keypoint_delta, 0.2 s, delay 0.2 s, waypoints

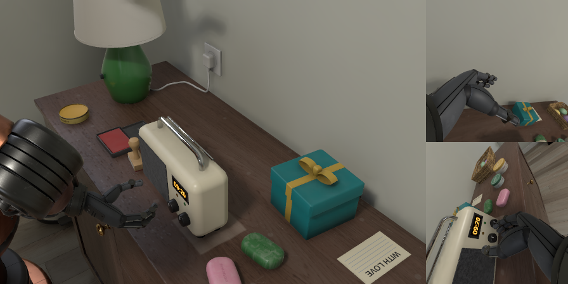R -144 593 654, 76 7 65, 52 53 -67, 42, tips 13 12 105, 17 66 105, 4 67 105, -10 67 102. L -130 271 981, 58 39 -72, -78 -1 -63, 81, tips 13 10 103, 18 -89 104, 3 -89 105, -11 -90 102. Camera 700, -1 58 81, 100 2 0

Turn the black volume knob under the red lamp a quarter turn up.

R496530510528476472511496480t500500500i500500500m500500500r500500500 L500500500
